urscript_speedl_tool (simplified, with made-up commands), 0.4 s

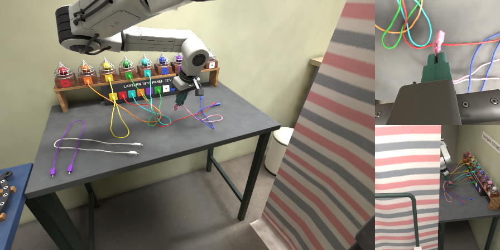R -28 373 723, -25 93 28, 76 0 65, 3. Base. Camera 1309, 1 56 83, 100 -1 0

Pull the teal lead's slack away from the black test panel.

speedl(in_tool([-0.013, -0.106, 0.025, 0.36, 0.01, -0.91]), a=5)
rq_move(255)
set_base([0.000, 0.000, 0.000])
